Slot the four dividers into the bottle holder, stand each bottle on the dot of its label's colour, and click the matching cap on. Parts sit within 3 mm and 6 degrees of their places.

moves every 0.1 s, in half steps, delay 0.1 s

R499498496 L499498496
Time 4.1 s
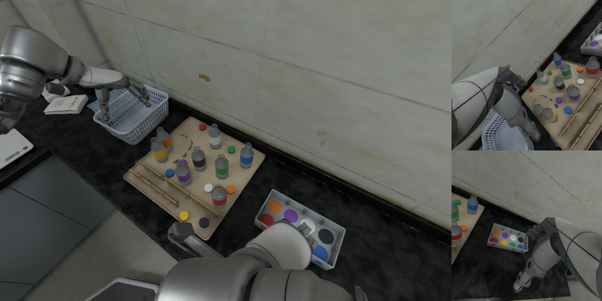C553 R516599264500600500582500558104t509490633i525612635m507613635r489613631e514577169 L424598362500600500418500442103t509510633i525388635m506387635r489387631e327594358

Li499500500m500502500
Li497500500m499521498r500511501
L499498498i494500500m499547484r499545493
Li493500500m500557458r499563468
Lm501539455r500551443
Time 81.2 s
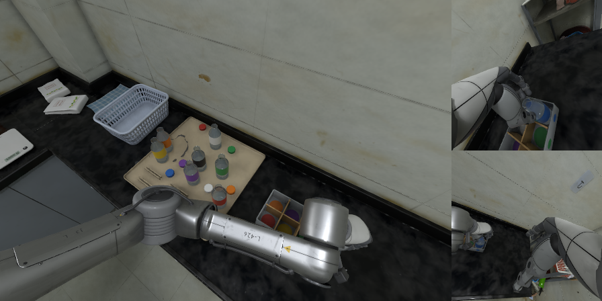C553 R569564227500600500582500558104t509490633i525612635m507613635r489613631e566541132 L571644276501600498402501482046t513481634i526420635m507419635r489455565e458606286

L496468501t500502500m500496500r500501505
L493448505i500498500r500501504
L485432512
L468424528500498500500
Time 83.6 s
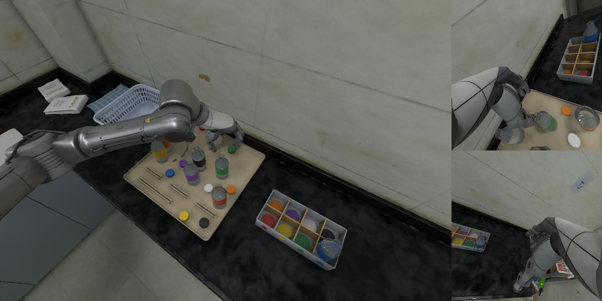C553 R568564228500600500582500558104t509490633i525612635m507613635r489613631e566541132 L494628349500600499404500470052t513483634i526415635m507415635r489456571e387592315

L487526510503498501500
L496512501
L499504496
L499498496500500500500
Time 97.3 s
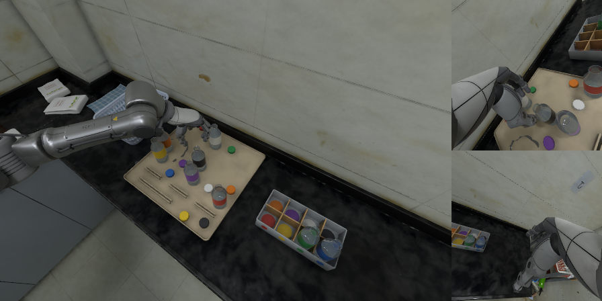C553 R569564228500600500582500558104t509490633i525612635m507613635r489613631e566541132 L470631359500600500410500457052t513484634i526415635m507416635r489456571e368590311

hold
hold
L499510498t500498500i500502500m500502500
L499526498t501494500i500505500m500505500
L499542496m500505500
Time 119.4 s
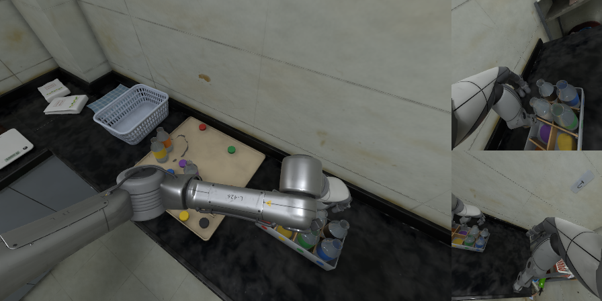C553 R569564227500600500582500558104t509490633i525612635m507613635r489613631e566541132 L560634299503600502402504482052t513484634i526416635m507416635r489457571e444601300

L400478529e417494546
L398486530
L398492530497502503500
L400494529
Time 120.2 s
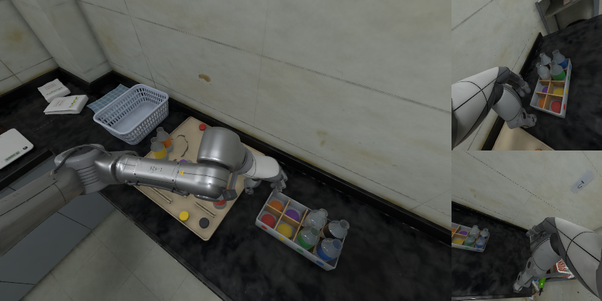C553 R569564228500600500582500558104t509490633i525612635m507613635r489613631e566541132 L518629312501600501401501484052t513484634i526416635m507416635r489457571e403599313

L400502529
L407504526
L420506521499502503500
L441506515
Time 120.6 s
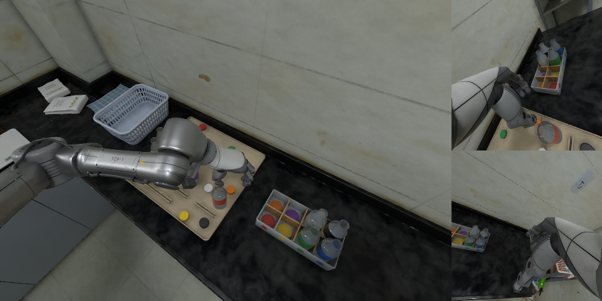C553 R568564228500600500582500558104t509490633i525612635m507613635r489613631e566541132 L495630318501600501401501485052t513484634i526416635m507416635r489457571e383594314

L463508510499500503500
L479508506
hold
hold
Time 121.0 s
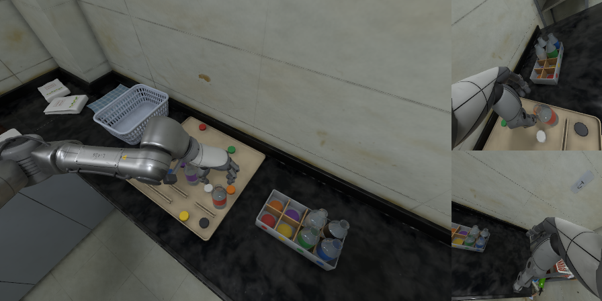C553 R569564228500600500582500558104t509490633i525612635m507613635r489613631e566541132 L490632320500600500401500485052t513484634i526416635m507416635r489457571e377592313

L499498496
hold
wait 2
L501498497
hold
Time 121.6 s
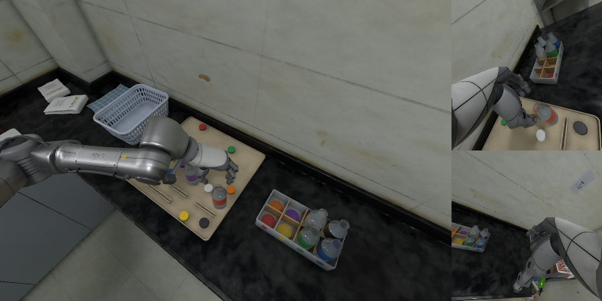C553 R569564228500600500582500558104t509490633i525612635m507613635r489613631e566541132 L490632320500600500401500485052t513484634i526416635m507416635r489457571e377592313

hold
hold
L499510496t501496500i500503500m500503500
L500526496t501495500i500505500m500505500
L500542496t501495500
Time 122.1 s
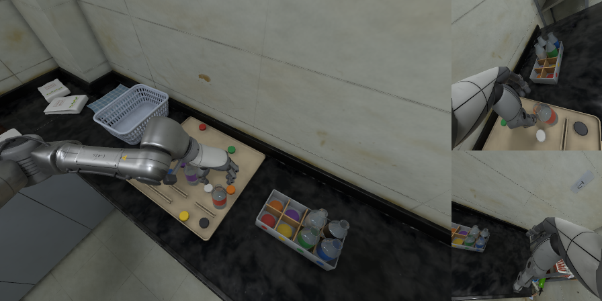C553 R569564228500600500582500558104t509490633i525612635m507613635r489613631e566541132 L490634320500600500401500485048t513482634i526417635m507417635r489457571e378594313

L500550496t501496500i500504500m500505500
L499544496t501496500i500504500m500505500
L499530496i500504500m500505500
L497514497t501497500i500504500m500505500
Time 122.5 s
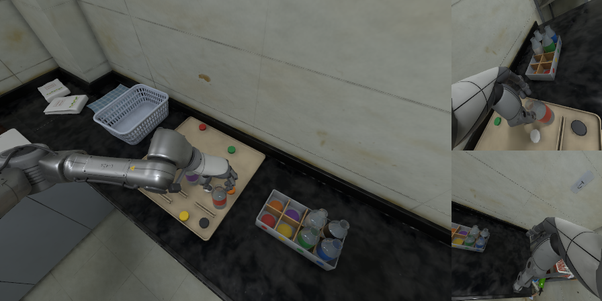C553 R569564228500600500582500558104t509490633i525612635m507613635r489613631e566541132 L490643319500600500401500485036t514476634i526423635m507424635r489457571e377599310

L499502498t501497500i500504500m500505500
Lt501496500i500504500m500505500
Li500504500m500505500
Lt501496500i500504500m500505500
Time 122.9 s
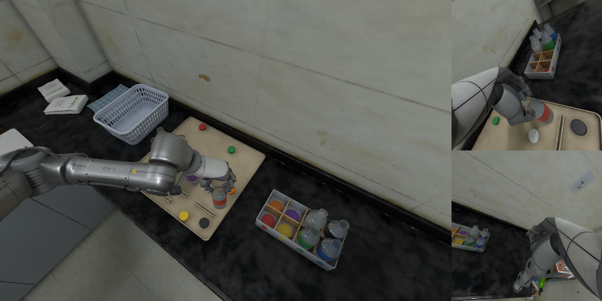C553 R569564228500600500582500558104t509490633i525612635m507613635r489613631e566541132 L490644319500600500401500485027t515472634i526428635m507430635r489457571e377599310

Li500504500m500505500
Lt500501500i500504500m500499500
Li500504500
Li500504500m500499499
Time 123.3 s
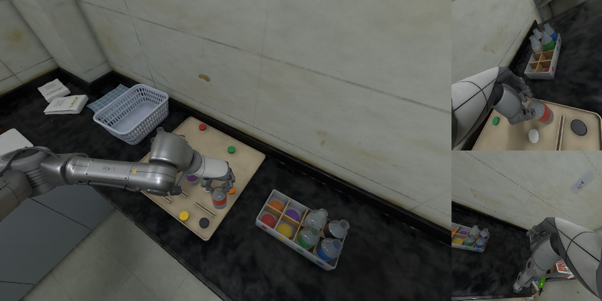C553 R569564228500600500582500558104t509490633i525612635m507613635r489613631e566541132 L490644319500600500401500485023t515472634i526434635m507431636r489457571e377599310

Li500504500
Li500505500
Lt500498500i499500500
Lt501491498i499502499m500503499r500500499
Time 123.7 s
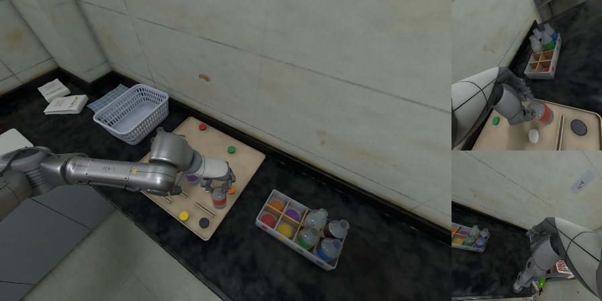C553 R569564228500600500582500558104t509490633i525612635m507613635r489613631e566541132 L490644319500600500401500485022t515473634i526437636m507431635r489457571e377599310

Lt501487497i499504498m500506498r500500497
Lt501488497i499505498
Lt501488497i499506498m499507497r500500497
Lt501485496i499507498m499508497r500500497
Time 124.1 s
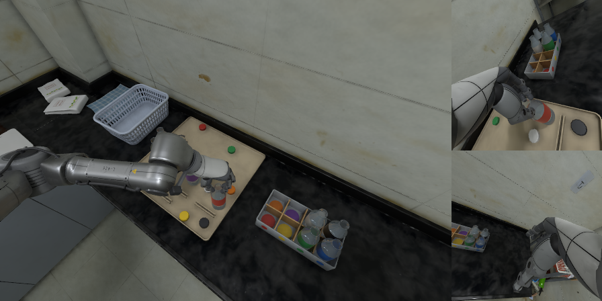C553 R569564228500600500582500558104t509490633i525612635m507613635r489613631e566541132 L490644319500600500401500485018t515469633i525438635m507432635r489457568e377599310

Lt501484496m499509497r500500497
Lt501483496i499507498m500510497r500500497
L499496498t501482495i498508497m500511496r500499497
L499484498t501482495r500499497
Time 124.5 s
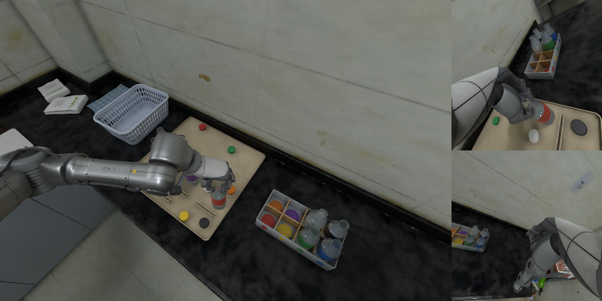C553 R569564228500600500582500558104t509490633i525612635m507613635r489613631e566541132 L490644319500600500401500485016t515468634i526439635m507432635r489457564e377599310

L503470497t501481494i498508497
L513452490t501481494m499512495r500499498
L530440484t501480494i498509497
L557442475t501480494r500498499
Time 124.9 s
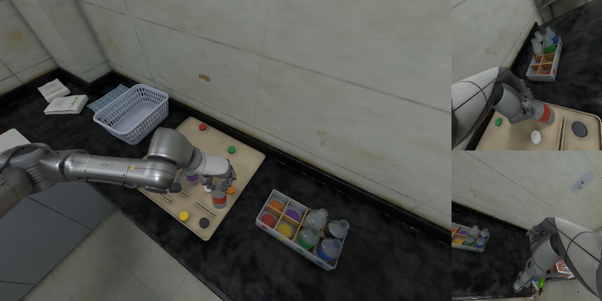C553 R568564228500600500582500558104t509490633i525612635m507613635r489613631e566541132 L493637318500600500401500485016t515468634i525439635m506433635r489455561e381596313

L579450467499498498500t501479494m500512495
L592460460t501478493
L595470458t501478493m500513495
L595478458500498500500t501477492i498510496m500513494
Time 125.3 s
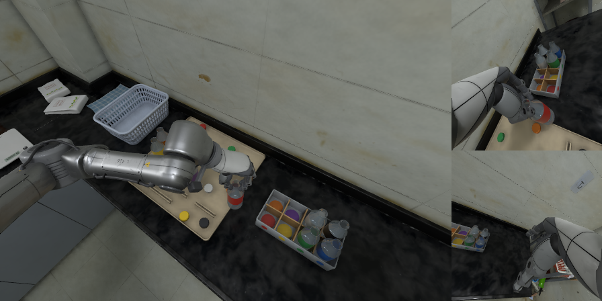C553 R569564228500600500582500558104t509490633i525612635m507613635r489613631e566541132 L510628312500600500401500484016t515468634i525439635m506433635r489454561e402598314

L592484460t501476492m500514494
L580496462501498497500t501476492
L565506470t501476492
L538516481t500476492
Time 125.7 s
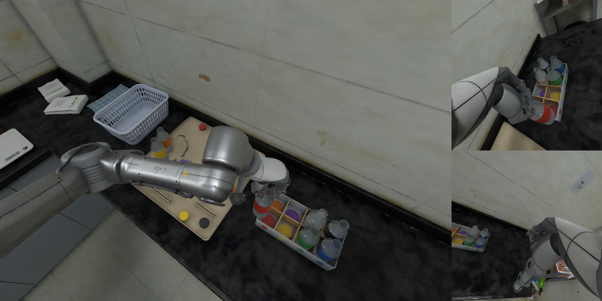C553 R569564228500600500582500558104t509490633i525612635m507613635r489613631e566541132 L529626304500600499402500482016t515468634i525440635m507433635r489454561e421600311

L514520492t500476492
L501514497t500476492
Lt500476492
L497498499t500476492
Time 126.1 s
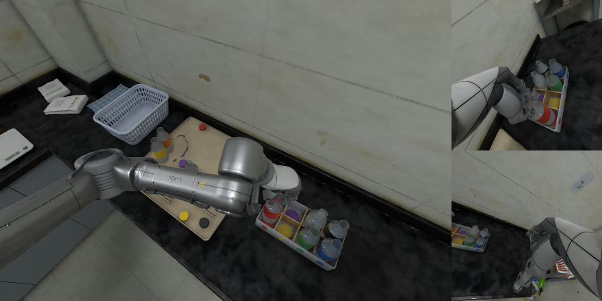C553 R569564228500600500582500558104t509490633i525612635m507613635r489613631e566541132 L533629302501600500402501482016t515468634i525440635m507433635r489454561e422602309

Lt500476492
Lt500476492
L498500494506500498500t500476492i499510496
L498504490511500496500t500476492
L498506490t500476492
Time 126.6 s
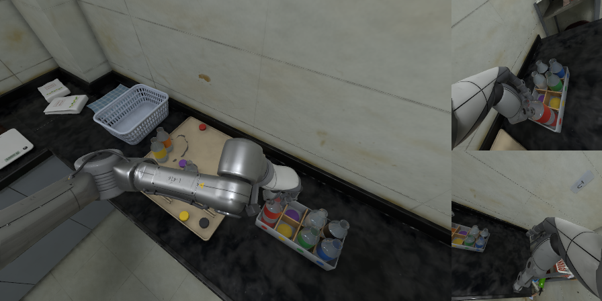C553 R569564228500600500582500558104t509490633i525612635m507613635r489613631e566541132 L533630302502600502402502482016t515468634i526440635m507433635r489454561e422603309

L498508494t500476492i498509497
L497510499t500476492
L498512501t500476492
L497518499t500476492
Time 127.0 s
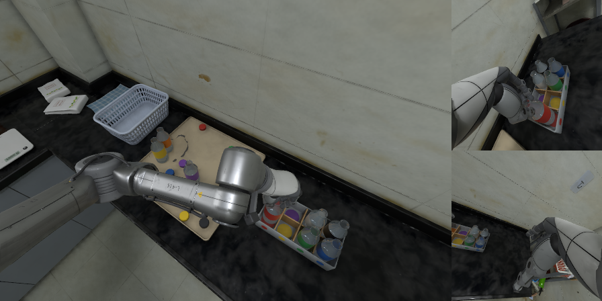C553 R569564228500600500582500558104t509490633i525612635m507613635r489613631e566541132 L533632301503600505402503482015t515468634i526440635m507433635r489454561e421604308

L497524499t500476492
L499530498t500476492
L500534500t500476492
L500534500t500476492m499514493
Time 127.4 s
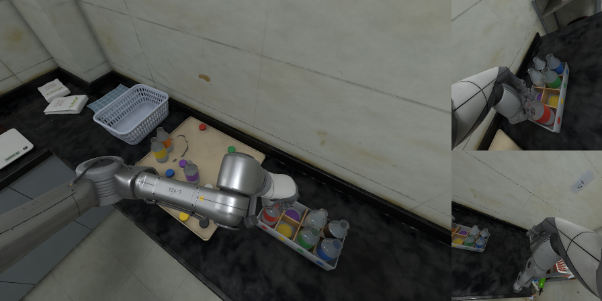C553 R569564228500600500582500558104t509490633i525612635m507613635r489613631e566541132 L533638301503600504402503482015t515468634i526440635m507433635r489454561e421607306

L499530498t500476492
L499522498t500476492
L499516498t500476492
Lt500476492
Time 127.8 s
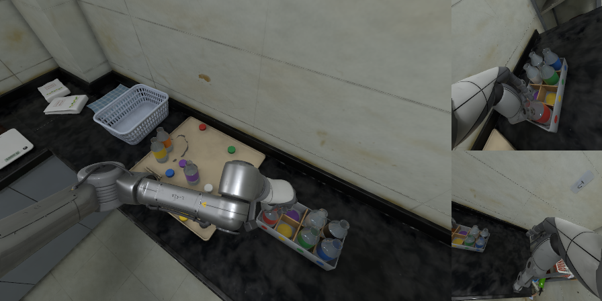C553 R569564228500600500582500558104t509490633i525612635m507613635r489613631e566541132 L533644301503600504402503482015t515468634i526440635m507433635r489454561e420610305

L497502499t500476492m499514494
Lt500476492
Lt500476492
Lt500482494i498506497m499511495
L497500499t500494498i499502499m500504498
Lt500501500i500499500m500499500
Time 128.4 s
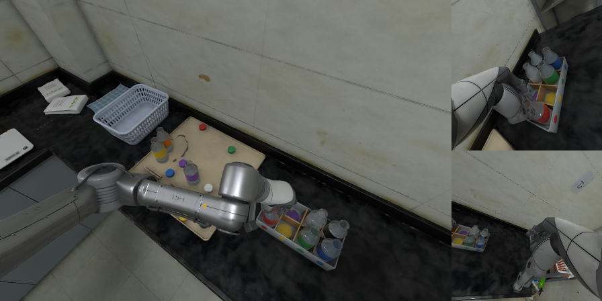C553 R569564228500600500582500558104t509490633i525612635m507613635r489613631e566541132 L533644301503600505402504482016t515469634i526440635m507433635r489454561e420610305

hold
Li500499500m500499500
Lt500500499i500499500m500499500
Lt500502500i500497500m500497500
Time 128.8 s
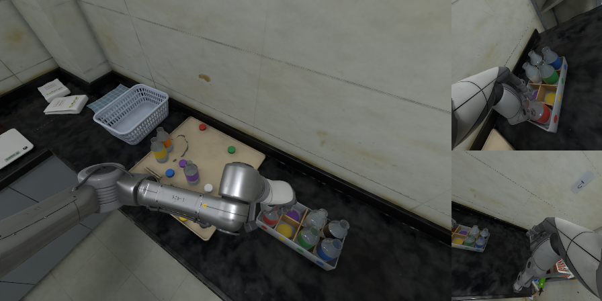C553 R569564228500600500582500558104t509490633i525612635m507613635r489613631e566541132 L533645301503600505402503482020t515471634i526438635m507431635r489454561e420610305

Lt499506500i500491500m500493500r500501503
Lt499508500i500485500m500491500r500502506
Lt498509500i500484500m500490500r500503507
L499494498t498509500i500486500m500490500r500501506
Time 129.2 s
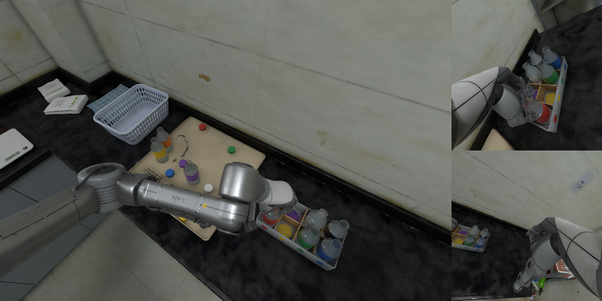C553 R569564228500600500582500558104t509490633i525612635m507613635r489613631e566541132 L533645301503600505402503482040t514479634i526424635m507421635r489456566e420610305

L499484498t499506500m500494500r500501504
L497468499t500502500r500500503
L494448502t500499500
L490432506500498500500
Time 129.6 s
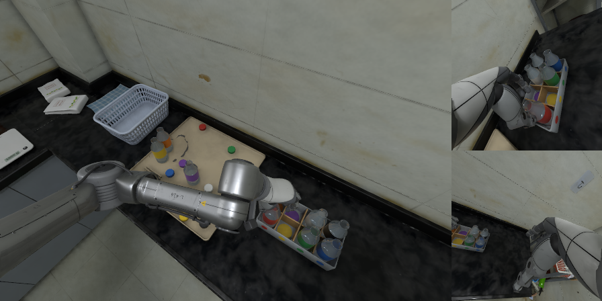C553 R569564228500600500582500558104t509490633i525612635m507613635r489613631e566541132 L533637302503600505402504482052t513483634i526416635m507415635r489457571e420607306

L470424516501496502500
L449424529499494503500e468454534
L432436540498492501500
L420450547496490501500
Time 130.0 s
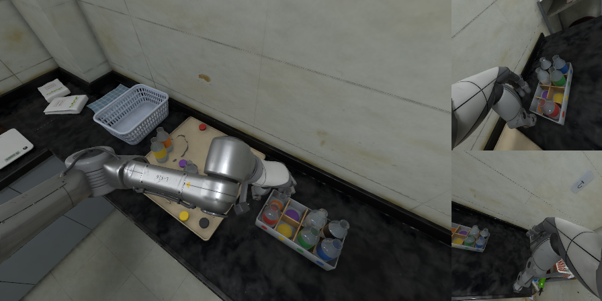C553 R569564228500600500582500558104t509490633i525612635m507613635r489613631e566541132 L523623307502600505403503478051t513483634i526416635m507415635r489456571e413599313

L413468552496488501500
L412480554496488501500
L410490555497488503500
L407496554497490503500
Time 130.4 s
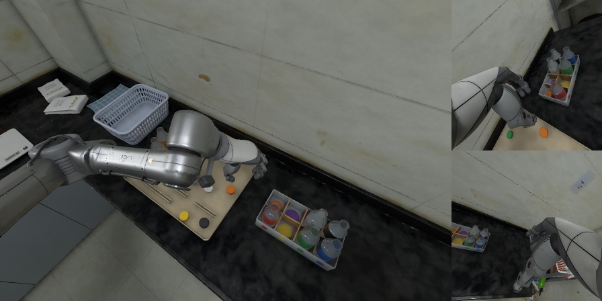C553 R569564228500600500582500558104t509490633i525612635m507613635r489613631e566541132 L502619320501600502405502468051t513483634i526416635m507415635r489456571e394593316

L407500554496490501500
L410502555498492501500
L410506555499494503500
L411510552499494503500
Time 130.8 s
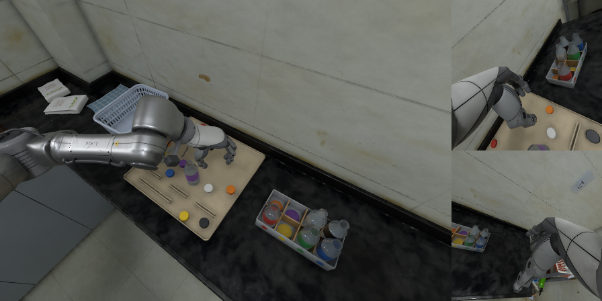C553 R568564228500600500582500558104t509490633i525612635m507613635r489613631e566541132 L485620331501600501407501464051t513483634i526416635m507415635r489456571e374586315

L412516550
L418524548500498500500
L434534539
L453540527
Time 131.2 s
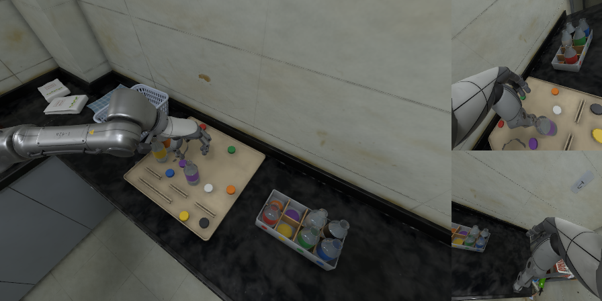C553 R568563228500600500582500558104t509490633i525612635m507613635r489613631e566541132 L468625341501600500407501462051t513483634i526416635m507415635r489456571e358581310

L472536515
L486528503
L495514498
hold
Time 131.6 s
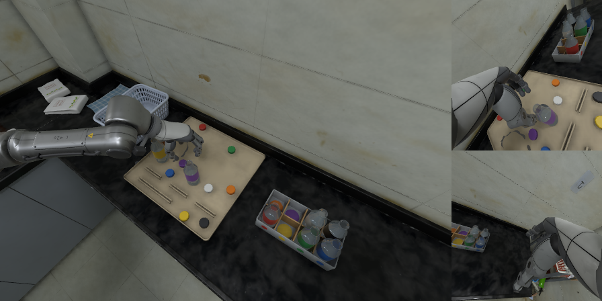C553 R569564228500600500582500558104t509490633i525612635m507613635r489613631e566542132 L464632343500600500407500462051t513483634i526416635m507415635r489456571e355582308

hold
L501498497
hold
L499504498t501497500i500503500m500503500
L499516498t501495500i500505500m500505500
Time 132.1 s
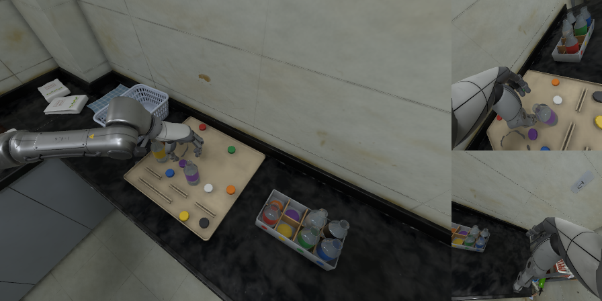C553 R569564228500600500582500558104t509490633i525612635m507613635r489613631e566541132 L464632344500600500408500462050t513482634i526416635m507415635r489456571e355583308

L499532498
L501546497500498500500t501496500i500504500m500505500
L500548496t501497500i500504500m500505500
L499536496t500497500i500504500m500505500
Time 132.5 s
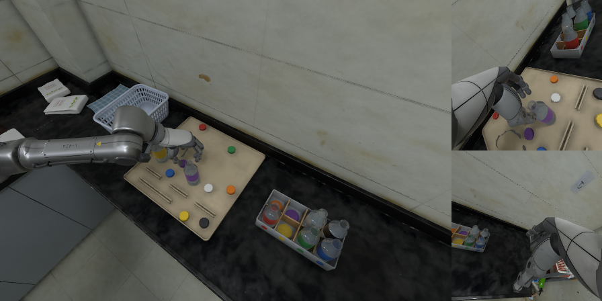C553 R568564228500600500582500558104t509490633i525612635m507613635r489613631e566541132 L464641344500600500408500461038t514477634i526422635m507422635r489456571e356589307

L499520496t500497500i500504500m500505500
Lt501497500i500504500m500505500
Lt501496500i500504500m500505500
Li500504500m500505500
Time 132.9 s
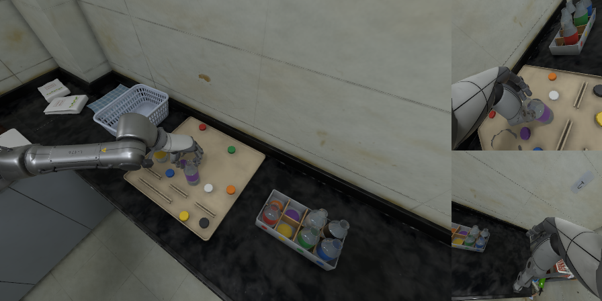C553 R568564228500600500582500558104t509490633i525612635m507613635r489613631e566541132 L464644343500600500408500461029t515473634i526427635m507429635r489456571e357591306

Lt501497500i500504500m500505500
Lt501496500i500504500m500505500
Li500504500m499500500
Lt500501500i500504500
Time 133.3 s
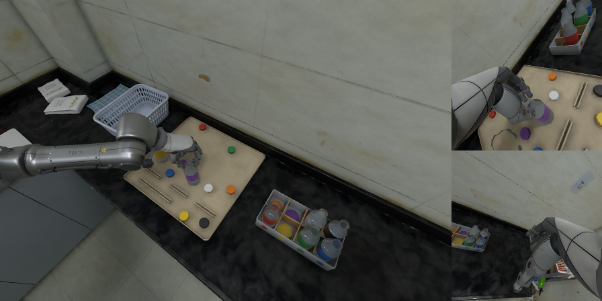C553 R569564228500600500582500558104t509490633i525612635m507613635r489613631e566541132 L464644343500600500408500461022t515471634i526433635m507432636r489456571e357591306

Li500504500
Li500504500
hold
Lt501491499i499502499m500503499r500500499
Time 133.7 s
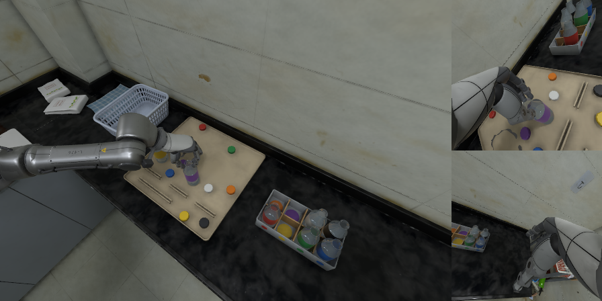C553 R569564228500600500582500558104t509490633i525612635m507613635r489613631e566541132 L464644343500600500408500461022t515473634i526436635m506432635r489456571e357591306

Lt501486497i499504498m500506498r500500497
L499490498t501487497
L501476497t501487497i498507498m500506498r500500497
L514458492t501485496i498508497m500507497r500500497
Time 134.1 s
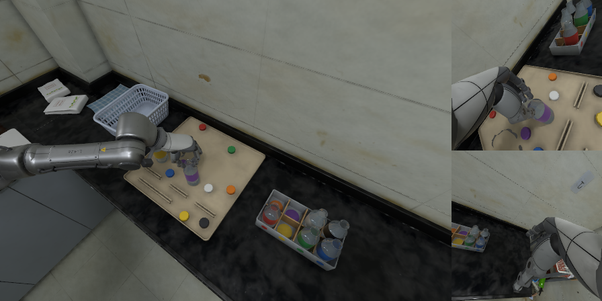C553 R568564228500600500582500558104t509490633i525612635m507613635r489613631e566541132 L464642344500600500408500461019t515469634i526435635m506433635r489456568e356589306

L532446483t501484495i498509497m500508497r500500497
L552438475t501484495r500500497
L573438467500502500500t501484495r500499497
L586442462t501481495i498510497r500499497
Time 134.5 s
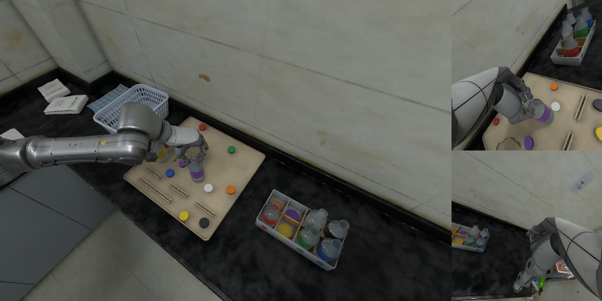C553 R568564228500600500582500558104t509490633i525612635m507613635r489613631e566541132 L475630339500600500408500462018t515469634i526436635m507433635r489456564e365588311

L590446460500502500500t501479493i498511496m500510495r500499497
L592448460500504500500t501477492i498512495m500511495r500499498
L593452457500504500500t501477492
L593454457500506500500t501480494i498510497m499509497r500498499
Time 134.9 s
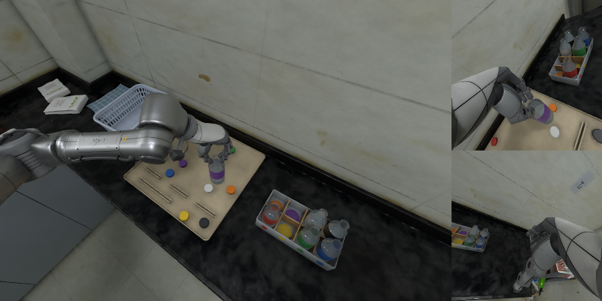C553 R569564228500600500582500558104t509490633i525612635m507613635r489613631e566541132 L495620331500600500407499464018t515469634i526436635m507433635r489455561e385590316

L593456457499508498500t500484495i498508497m499507497
L595458458501508497500t500483495m499508497
L595460458501508497500t500484496m500507497
L595462456501508497500t500483495i499509497m500508497
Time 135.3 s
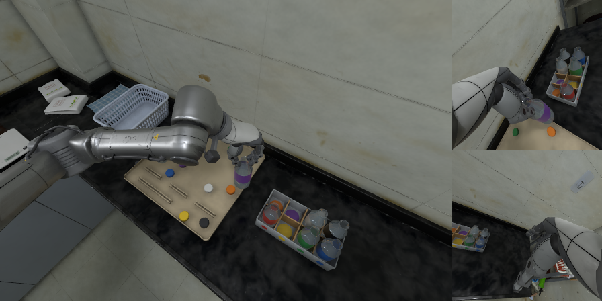C553 R569564228500600500582500558104t509490633i525612635m507613635r489613631e566541132 L518610321500600500405500470018t515469634i525436635m506433635r489453560e407589317

L596466455499510498500t500480494i499510497m500509496
L596474455500512500500t501478492i498511496m500510495
L599482457502512499500t501477492i497512496m500511495
L597500457501510497500t501477492
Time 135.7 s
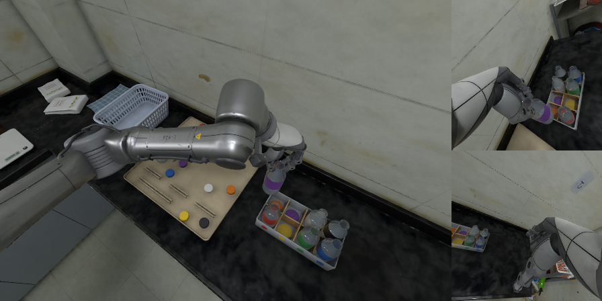C553 R569564228500600500582500558104t509490633i525612635m507613635r489613631e566541132 L537606313499600500403499477017t515468634i526436635m507433635r489453560e430586314

L592524460500508496500t501477493
L571546468501506497500t500477492
L543560479501504497500t500477492
L520558490t500477492
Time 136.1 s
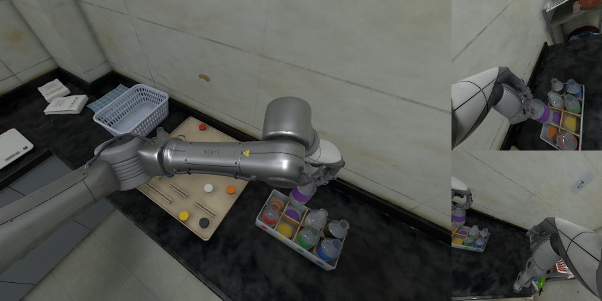C553 R569564227500600500582500558104t509490633i525612635m507613635r489613631e566541132 L554614307500600500402500482018t515469634i525436635m507433635r489453560e443589307

L503548497t500477492
L497528499t500480494i499510496m500509496
L497510499t499485495i499508497m500507497
Lt499485495
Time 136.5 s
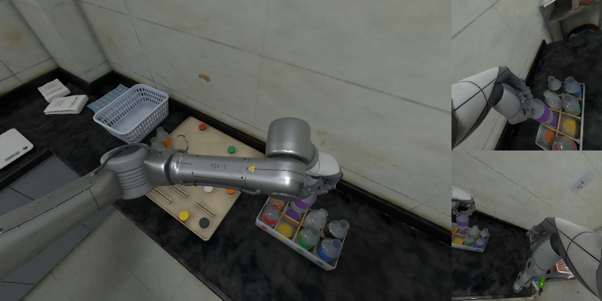C553 R569564228500600500582500558104t509490633i525612635m507613635r489613631e566541132 L555621306501600500402501482018t515469634i526436635m507433635r489453560e443593306

Lt499485495
Lt499484495
Lt499484496
Lt499484496
L496498500t499484496
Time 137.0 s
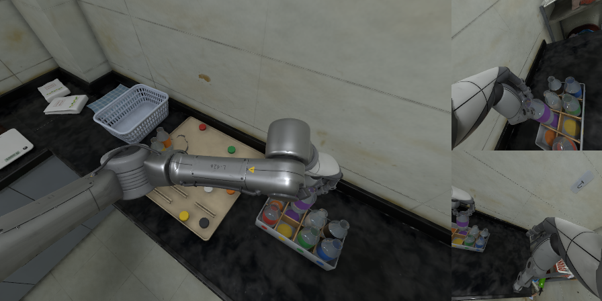C553 R569564228500600500582500558104t509490633i525612635m507613635r489613631e566541132 L555621306501600500402501482018t515469634i526436635m507433635r489453560e443593306

Lt499484495
Lt499484495
Lt499484495
Lt499484495
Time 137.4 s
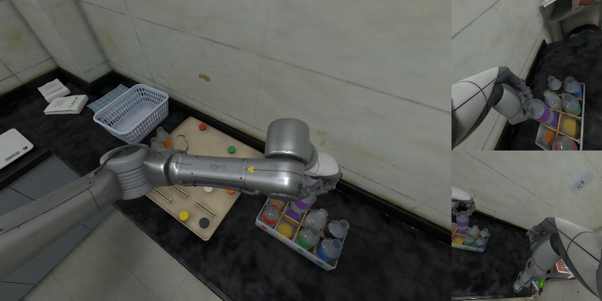C553 R569564228500600500582500558104t509490633i525612635m507613635r489613631e566541132 L554622306501600500402501482018t515469634i526436635m507433635r489453560e443593306

Lt499484495
L497500499t499484495
L497504499t499484496
L497502499501500497500t499484496
Lt499484496
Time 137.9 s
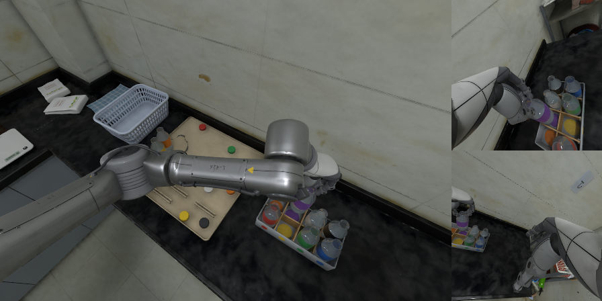C553 R569564228500600500582500558104t509490633i525612635m507613635r489613631e566541132 L554622306501600500402501482018t515469634i526436635m507433635r489453560e442594306

L497498499500500500500t499484495
Lt499484495
Lt498485496i499507498
L500506500t498486496i499506498m499506498
